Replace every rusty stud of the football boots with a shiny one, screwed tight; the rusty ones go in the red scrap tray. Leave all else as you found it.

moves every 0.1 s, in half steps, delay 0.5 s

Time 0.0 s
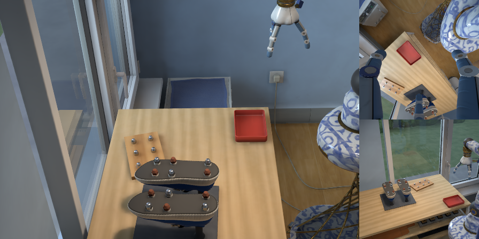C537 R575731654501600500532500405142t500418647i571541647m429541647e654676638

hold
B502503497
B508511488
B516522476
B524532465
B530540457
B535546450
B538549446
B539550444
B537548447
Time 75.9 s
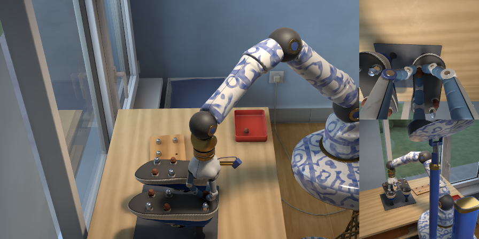C537 R501779526500600500467500406013t500486646i514506646m488508645e559687575

R500496500498380501500t500499500i501500500m499500500
R500498500498378501500t500499500i501500500m499501500
R500498500501394502500t500498500i501500500m499501500
R500498500500478500500t500498499i502500499m499501499
R502496499500568500500t500494500i504502500m497503500
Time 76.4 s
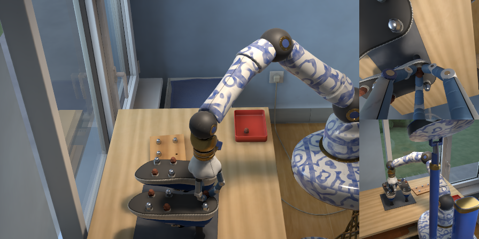C537 R501779526500600500570500429013t500486646i514507646m487508646e554692582

R502494499500610500500i505504500m496503500e516480482
R502492499500618500500i503503501
R499496503499620498500i501502500
R500498500499620498500t500499500
R500498500501618497500
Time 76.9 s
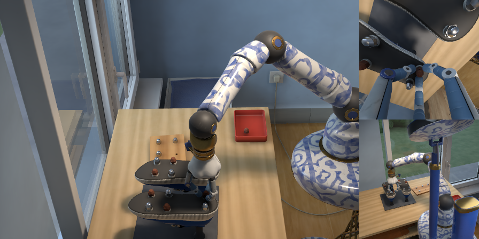C537 R501779526500600500600500493019t500483646i517508646m485509646e551695585

R500500500502618499500
R500500500500618500500
R500498500500620500500
R500498500499620498500
R500500500499618498500
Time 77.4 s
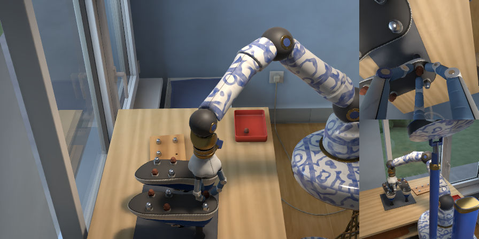C537 R501778526500600500542500409029t500478646i520511646m481512646e556689580

R500500500500618500500e511494482
R500500500502620499500
R500500500500620500500
R500500500500618500500
R501500502500618500500
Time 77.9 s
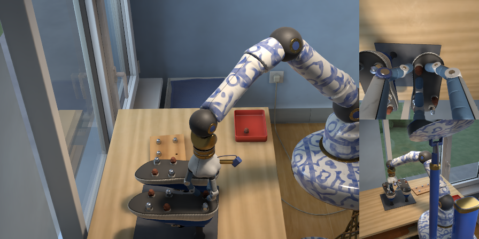C537 R501778526500600500438500422029t500477646i520511646m481512646e561686572

R501502502500620500500
R500504500500618500500
R500504500500618500500t500502500i498499500m501499500
R500504500500620500500t500504500i496498500m503498500
R500502500500604500500
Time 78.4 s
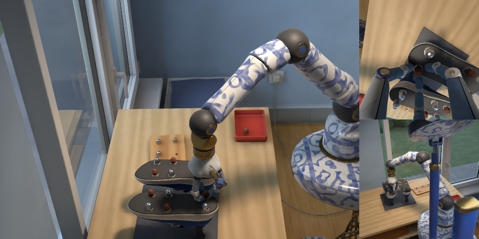C537 R501778526500600500405500531029t500477646i520511646m481512646e565684565

R500500500500520500500t500504500i496498500m503498500
R500500500500432500500t500504500i496498500m503498500
R500500500500390500500t500504500i496498500m503498500
R500500500500382500500m503498500
R501500502500380500500t500504498i495497497m506497497e484502532
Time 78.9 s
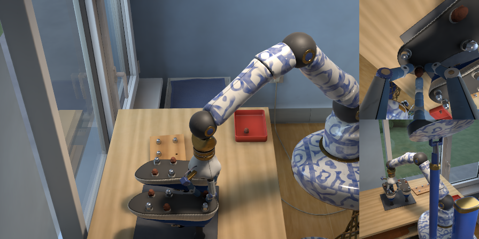C537 R501779526500600500483500599025t500480646i518510646m482511646e568684559

R501500502498380501500t500509495i489493493m512493493
R500498500498382501500t500513493i484490490m516491490
R500498500500382500500t500512494i486491491m514493492
R500498500500380500500
R498498501500382500500
